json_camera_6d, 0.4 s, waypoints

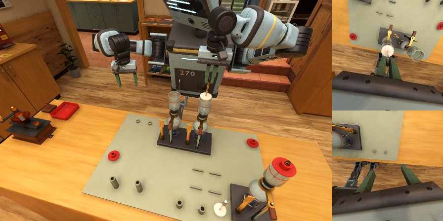R -197 -137 829, 2 74 67, -100 6 -4, 72. L 171 -123 634, 0 73 68, -97 -16 18, 10. Base. Camera 750, -1 -73 -68
{"right": {"position": [-0.197, -0.137, 0.829], "rotation": [0.064, 0.671, -0.738, -0.998, 0.056, -0.036], "gripper": 0.072}, "left": {"position": [0.171, -0.123, 0.634], "rotation": [-0.244, 0.658, -0.712, -0.970, -0.164, 0.180], "gripper": 0.010}, "base": [0.000, 0.000, 0.000]}

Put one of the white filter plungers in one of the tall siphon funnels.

{"right": {"position": [-0.197, -0.137, 0.829], "rotation": [0.064, 0.672, -0.738, -0.998, 0.056, -0.036], "gripper": 0.072}, "left": {"position": [0.173, -0.101, 0.653], "rotation": [-0.243, 0.662, -0.709, -0.970, -0.159, 0.184], "gripper": 0.000}, "base": [0.000, 0.000, 0.000]}
